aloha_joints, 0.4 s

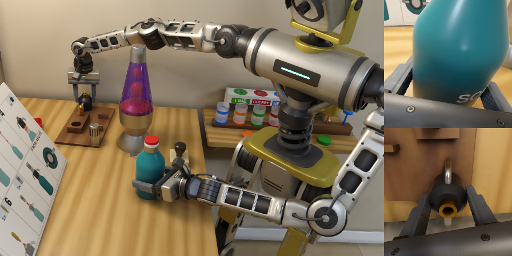R joints 10 81 -44 27 -63 67 -116, 173 -767 52, -1 -1 -100, 79 -62 0, 51. L joints 29 -1 -81 74 -109 6 -42, 315 -272 52, 18 -96 -23, -98 -18 0, 82. Torso joints 467. Base. Camera 901 313 728, -68 -52 -52, -65 75 11
[0.509, -0.018, -1.421, 1.294, -1.910, 0.108, -0.741, 0.74, 0.170, 1.415, -0.770, 0.473, -1.108, 1.162, -2.023, 0.46, 0.467, 0.000, 0.000, 0.000]

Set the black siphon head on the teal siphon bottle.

[0.508, -0.016, -1.420, 1.298, -1.911, 0.109, -0.741, 0.64, 0.039, 1.535, -0.777, 0.605, -0.961, 1.135, -1.990, 0.41, 0.467, 0.000, 0.000, 0.000]
